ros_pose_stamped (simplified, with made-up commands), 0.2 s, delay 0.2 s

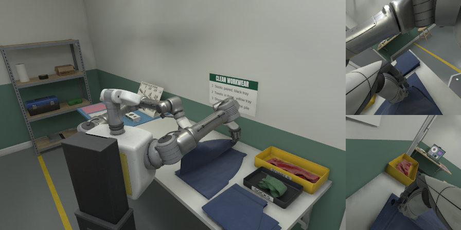R 705 -400 105, 5 -2 -100, -44 -90 0, 0, tips 18 45 133, 25 61 135, 6 61 135, -12 57 132. L 349 -205 224, 0 0 -100, 46 89 0, 0, tips 18 -46 133, 26 -60 135, 6 -59 135, -11 -55 131. Base. Camera -650 -637 851, 83 41 -38, 42 -90 -6
right_pose: {position: {x: 0.7051, y: -0.4000, z: 0.1054}, orientation: {x: 0.974, y: -0.226, z: 0.027, w: 0.005}}
right_gripper: {position: 0.0002}
right_thumb: {thumb_x: 0.0177, thumb_y: 0.0447, thumb_z: 0.1329}
right_index: {index_x: 0.0249, index_y: 0.0610, index_z: 0.1351}
right_middle: {middle_x: 0.0062, middle_y: 0.0612, middle_z: 0.1352}
right_ring: {ring_x: -0.0115, ring_y: 0.0567, ring_z: 0.1317}
left_pose: {position: {x: 0.3487, y: -0.2047, z: 0.2242}, orientation: {x: -0.234, y: -0.972, z: 0.000, w: 0.001}}
left_gripper: {position: 0.0000}
left_thumb: {thumb_x: 0.0178, thumb_y: -0.0456, thumb_z: 0.1328}
left_index: {index_x: 0.0258, index_y: -0.0605, index_z: 0.1350}
left_middle: {middle_x: 0.0060, middle_y: -0.0594, middle_z: 0.1347}
left_ring: {ring_x: -0.0109, ring_y: -0.0555, ring_z: 0.1310}
base: {forward: 0.0000, left: 0.0000, turn_left: 0.000}

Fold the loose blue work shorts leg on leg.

right_pose: {position: {x: 0.7051, y: -0.4006, z: 0.1050}, orientation: {x: 0.974, y: -0.226, z: 0.027, w: 0.005}}
right_gripper: {position: 0.0000}
right_thumb: {thumb_x: 0.0187, thumb_y: 0.0566, thumb_z: 0.1286}
right_index: {index_x: 0.0233, index_y: 0.0513, index_z: 0.1313}
right_middle: {middle_x: 0.0060, middle_y: 0.0562, middle_z: 0.1329}
right_ring: {ring_x: -0.0115, ring_y: 0.0560, ring_z: 0.1314}
left_pose: {position: {x: 0.3472, y: -0.2073, z: 0.2224}, orientation: {x: -0.234, y: -0.972, z: 0.000, w: 0.000}}
left_thumb: {thumb_x: 0.0188, thumb_y: -0.0581, thumb_z: 0.1278}
left_index: {index_x: 0.0237, index_y: -0.0513, index_z: 0.1313}
left_middle: {middle_x: 0.0065, middle_y: -0.0567, middle_z: 0.1331}
left_ring: {ring_x: -0.0109, ring_y: -0.0554, ring_z: 0.1311}
base: {forward: 0.0000, left: 0.0000, turn_left: -0.001}
